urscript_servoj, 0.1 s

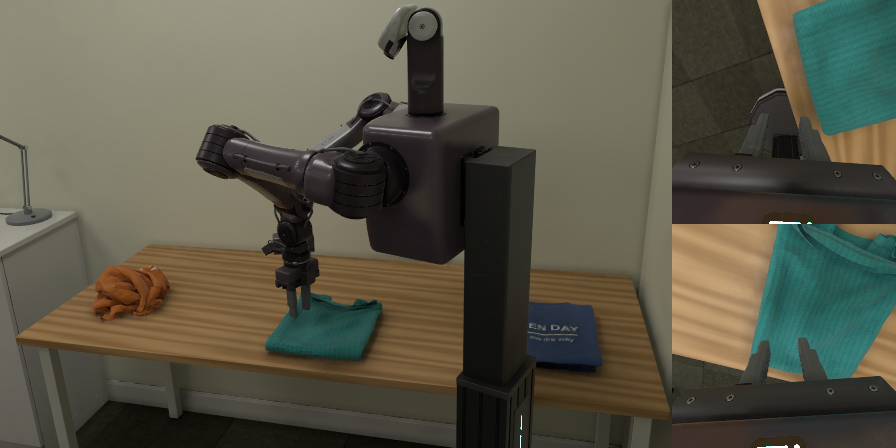R joints 95 20 -126 78 -57 11 19, 539 -138 178, 0 0 -100, -75 -66 0, 33. L joints 100 8 -127 102 -54 2 -2, 400 21 178, 1 0 -100, -6 -100 0, 36. Torso joints 853. Base. Camera -586 1194 938, 56 -76 -33, -82 -58 -5
servoj([1.6637, 0.3527, -2.1953, 1.3693, -1.0013, 0.1935, 0.3255]) # right
rq_move(178) # right
servoj([1.7392, 0.1381, -2.2144, 1.7744, -0.9345, 0.0352, -0.0349]) # left
rq_move(172) # left
set_torso([0.853])
set_base([0.000, 0.000, 0.0000])

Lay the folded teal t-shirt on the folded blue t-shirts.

servoj([1.6649, 0.3428, -2.2066, 1.3632, -0.9906, 0.2015, 0.2702]) # right
servoj([1.7475, 0.1040, -2.2251, 1.7891, -0.9174, 0.0335, -0.1478]) # left
set_base([0.000, 0.000, -0.0001])
